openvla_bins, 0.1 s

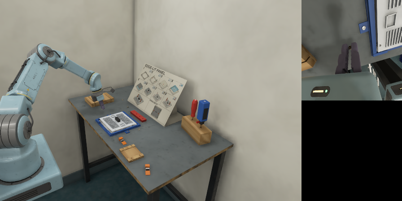R -303 42 1359, 23 89 39, 53 23 -82, 8. Base. Camera 1481, 4 -90 -43

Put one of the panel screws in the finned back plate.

126 130 122 132 141 122 1 128 128 128
